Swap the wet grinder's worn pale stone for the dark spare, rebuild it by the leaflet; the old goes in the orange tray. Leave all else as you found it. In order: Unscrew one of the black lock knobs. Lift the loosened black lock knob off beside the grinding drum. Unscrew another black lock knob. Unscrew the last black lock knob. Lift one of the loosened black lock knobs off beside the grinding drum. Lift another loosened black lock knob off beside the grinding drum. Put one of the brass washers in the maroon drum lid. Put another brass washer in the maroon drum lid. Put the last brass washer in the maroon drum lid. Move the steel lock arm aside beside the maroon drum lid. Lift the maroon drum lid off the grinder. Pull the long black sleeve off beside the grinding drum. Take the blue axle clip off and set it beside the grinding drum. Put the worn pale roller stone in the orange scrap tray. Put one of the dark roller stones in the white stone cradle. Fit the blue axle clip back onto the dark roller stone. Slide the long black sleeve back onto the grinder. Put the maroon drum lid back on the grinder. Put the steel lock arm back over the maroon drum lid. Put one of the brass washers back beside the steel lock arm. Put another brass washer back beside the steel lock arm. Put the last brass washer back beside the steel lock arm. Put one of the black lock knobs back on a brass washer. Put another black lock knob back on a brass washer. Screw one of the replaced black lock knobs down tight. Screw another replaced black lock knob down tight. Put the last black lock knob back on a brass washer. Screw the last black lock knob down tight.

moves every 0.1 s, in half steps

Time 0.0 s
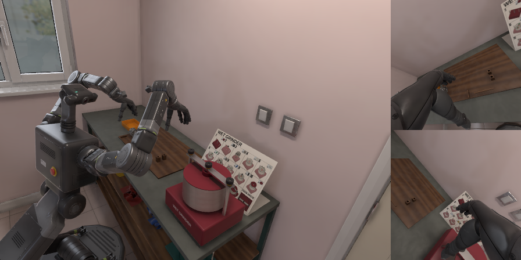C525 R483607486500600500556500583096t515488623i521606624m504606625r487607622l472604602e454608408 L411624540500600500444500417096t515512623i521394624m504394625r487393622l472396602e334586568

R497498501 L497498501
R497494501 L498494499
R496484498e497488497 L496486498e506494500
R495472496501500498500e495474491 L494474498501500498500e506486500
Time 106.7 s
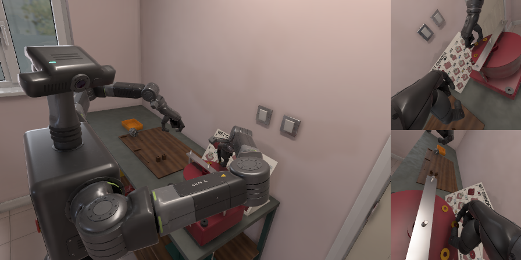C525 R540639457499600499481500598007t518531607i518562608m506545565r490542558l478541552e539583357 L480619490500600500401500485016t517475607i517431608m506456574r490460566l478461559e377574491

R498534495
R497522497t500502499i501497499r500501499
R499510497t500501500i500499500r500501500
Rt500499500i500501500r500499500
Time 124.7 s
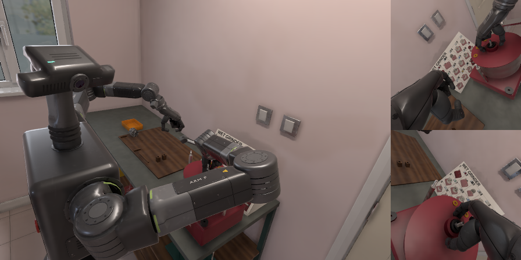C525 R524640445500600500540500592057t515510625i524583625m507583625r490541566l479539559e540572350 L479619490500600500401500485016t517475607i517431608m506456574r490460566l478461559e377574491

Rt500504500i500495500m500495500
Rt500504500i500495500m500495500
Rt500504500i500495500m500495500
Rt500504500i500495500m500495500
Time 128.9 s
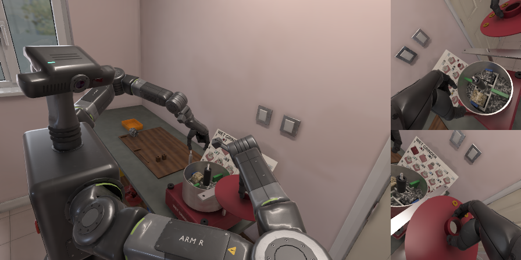C525 R551616389500600501570499572041t515517624i524573626m506574625r490542556l478541551e535571290 L511619459499600501400499491031t515486625i515423626m506456574r490460566l478461559e417561486

R544500408500516500500 L561512436501504498500t500499500i500501500m500500501r500499500l501500500e578496469
R536500424500514500500 L543524453t500496500i500498500m500500501e559504477
R524498441498512499500 L524534469r500500502l500500501e540512486
R511496468 L508522486l500500501e520508493
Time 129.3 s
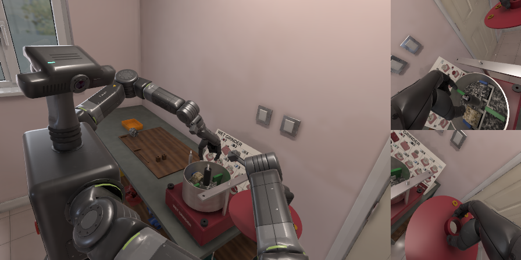C525 R561617369500600501578500562041t515517624i524573626m506574625r490542556l478541551e529578276 L524625445499600501400499493028t515484625i515425625m506456574r490459566l479461559e431561481

R500498494498502499500 Le505504498
R497496503
L497496501
hold
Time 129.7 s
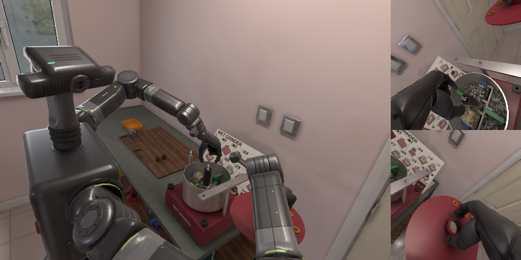C525 R562617368500600500579500562041t515517624i524573626m506574625r490542556l478541551e528579276 L524626445500600501400500493028t515483625i515424625m506456574r490460567l479461560e432562481

hold
R496496500
hold
hold
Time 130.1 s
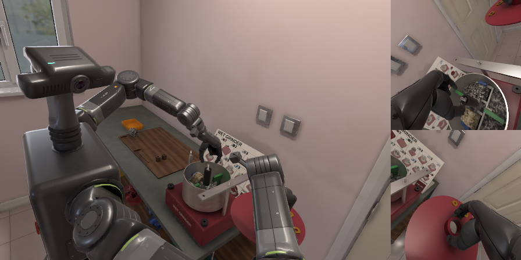C525 R562617368500600500579500562041t515517624i524573626m506574625r490542556l478541551e528579276 L524626445500600501400500493028t515483625i515424625m506456574r490460567l479461560e432562481

R497496503
hold
hold
L496516500498502499500
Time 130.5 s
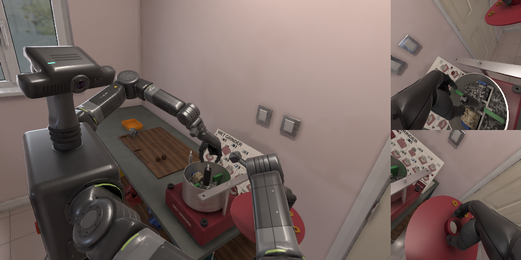C525 R562617368500600500579500562041t515517624i524573626m506574625r490542556l478541551e529579276 L524626445500600501400500493028t515483625i515424625m506456574r490460567l479461560e432562481

L496534500
L495546502
L495550502e507520505
L495540502498500499500e507518503
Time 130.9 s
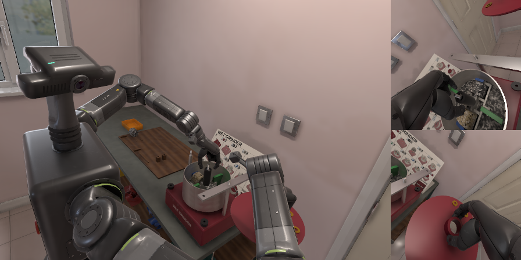C525 R562617368500600500579500562041t515517624i524573626m506574625r490542556l478541551e529579276 L524635445500600500400500494028t515483625i515424625m506456574r490460567l479461560e433566482

L496528500e506512502
L496516500
hold
hold
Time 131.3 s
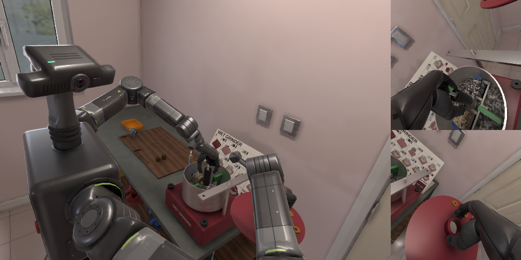C525 R562617368500600500579500562041t515517624i524573626m506574625r490542556l478541551e529578276 L524640445500600499400500494028t515483625i515424625m506456574r490460567l479461560e433568482

Lt500497500i500503500
Lt500494500i500505500
Li500505500
Lt500495500i500505500
Lt500495500i500505500
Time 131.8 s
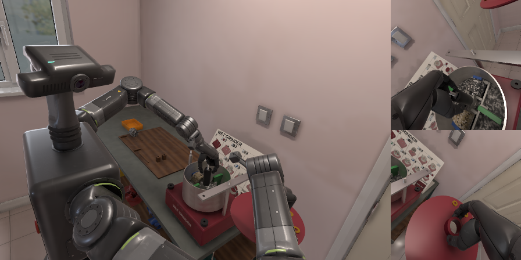C525 R562617368500600500579500562041t515517624i524573626m506574625r490542556l478541551e529579276 L524640445500600499400500494020t515478625i515429625m506456574r490460567l479461560e433568482

Lt500495500i500505500
Lt500495500i500505500
Lt500495499i500505499r500500499
Lt501488496i502513496m500500497r500500497l500500498
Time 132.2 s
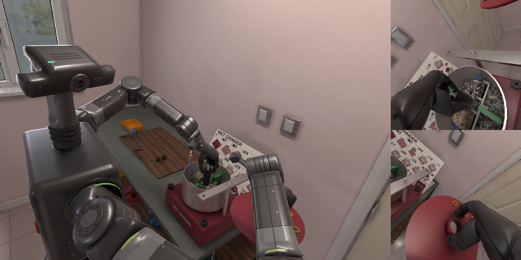C525 R562617368500600500579500562041t515517624i524573626m506574625r490542556l478541551e529579276 L524640445500600499400500494016t515475625i515431626m506456574r490460566l479461560e433568482

Lt501485495i502516495l501500497
Lm500500497r500500497
Lt501484496m500500497r500500497l501499497
Li502515496m500500497r500500497
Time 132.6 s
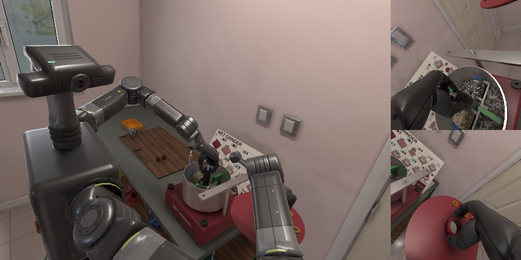C525 R562617368500600500579500562041t515517624i524573626m506574625r490542556l478541551e529579276 L524640445500600499400500494015t516474624i515433625m506456572r490460563l479461557e433568482

Lm500500497r500500497l500500498
Lm500500497r500500497l500500498
L496494498
L496478498m500500497r500499497l500499498
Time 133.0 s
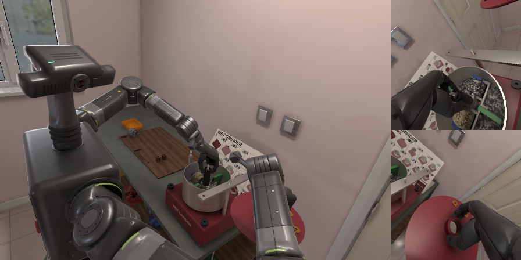C525 R562617368500600500579500562041t515517624i524573626m506574625r490542556l478541551e529579276 L524640445500600499400500494015t516474624i515433625m506456568r490460559l479460554e433568482

L498458499t500483496i502516496m500500497l500499498
Rt504530492r499501500l500501499 L497430501t500486496i502514496m500500497
L497408503t500490498i502510498m500500497r500499498l500499498
L497394503e481454488
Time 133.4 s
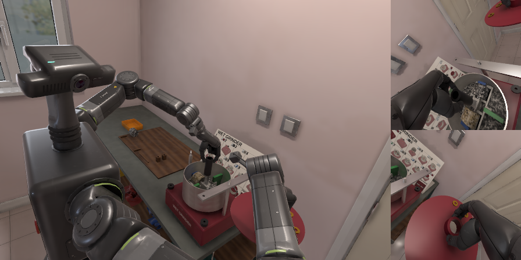C525 R562617368500600500579500562041t516517625i524573626m506574625r490543556l478542551e528579276 L524623445500600499400500494015t515474624i515432626m507456564r490459557l478459551e431562482

L496394505m500499498r499499499e485454485
L498414527i501511497r499498500
L500446554
L501486582
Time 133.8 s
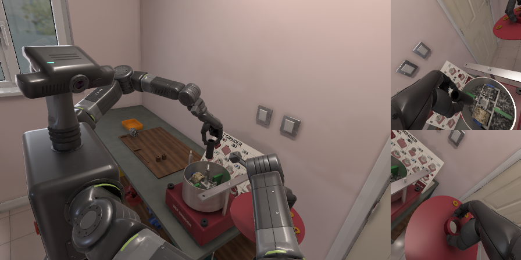C525 R562617368500600500579500562041t516517625i524573626m506574625r490543556l478542551e529579276 L524607453500600499400500494016t515474624i515433625m507455563r490457556l478458551e426557481

Rt501530492i498485496 L501518602
L501532608
L501534604t501488497i501511497r500500499e488536519
R496496498 L500542595t501486497i502513497e494534515
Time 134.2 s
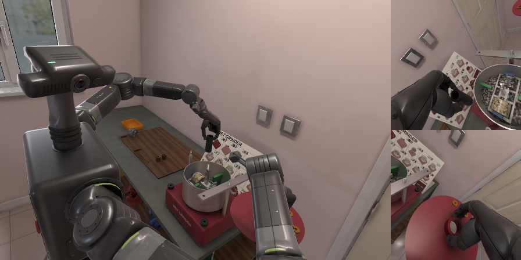C525 R562617368500600500579500562041t515517624i524573625m506574625r490543556l478542551e529579276 L525615476500600499400500494015t515474624i515433625m507455563r490457556l478458551e423565486

L500556578t501484496i502515496e497540514
L498580547t502482495i503517495e499544513
L497600518t502480494i503520493e504546510
L497608503t502483495i503518494e508546507
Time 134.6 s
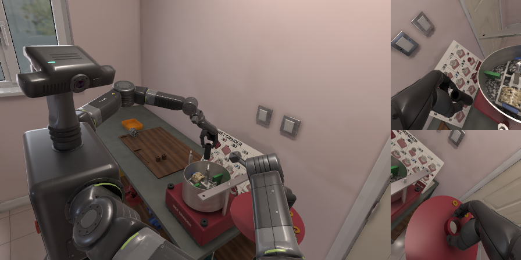C525 R562617368500600500579500562041t515517624i524573625m506574625r490543556l478542551e528579276 L525634485500600499400500494015t515473624i515433625m507455563r490457556l478458551e423575489

L496606498t500489497i501511497e511544505
L496600498t500490498i501510498
L498584499
L498562499
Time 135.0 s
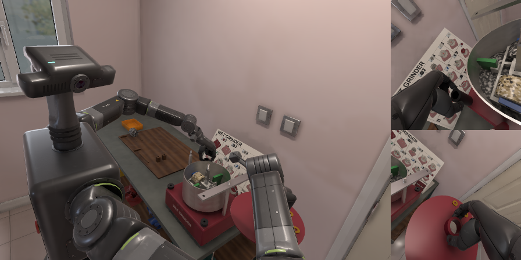C525 R562617368500600500579500562041t515517624i524573625m506574625r490543556l478542551e528579276 L525655485500600499400500494015t515474624i515433625m507455563r490457556l478458551e425584489

L496538498t500492498i501508498
L496516500501502498500t500497499i500503499
Lt500501500i500499500
L497498501500502500500t500501500
